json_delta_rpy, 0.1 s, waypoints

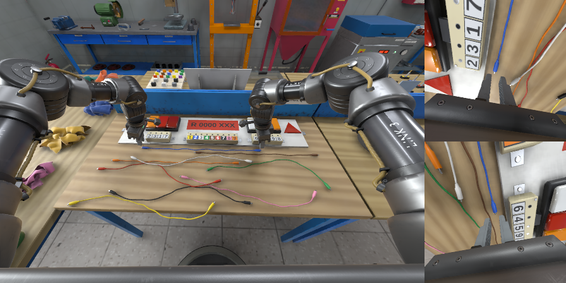R 604 -243 59, 0 -21 -98, 100 -2 0, 19. L 625 346 59, 1 21 -98, -100 5 0, 18. Base. Head 0 49. Camera 128 -1 620, 66 0 -75, -1 -100 0

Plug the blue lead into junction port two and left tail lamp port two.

{"right": {"position": {"x": 2.2, "y": 10.2, "z": -25.4}, "rotation": {"roll": 0.0, "pitch": 0.0, "yaw": 0.1}}, "left": {"position": {"x": -0.3, "y": -7.3, "z": -26.8}, "rotation": {"roll": -0.2, "pitch": 0.2, "yaw": 0.4}}, "head": {"pan": 0.3, "tilt": 0.2}}
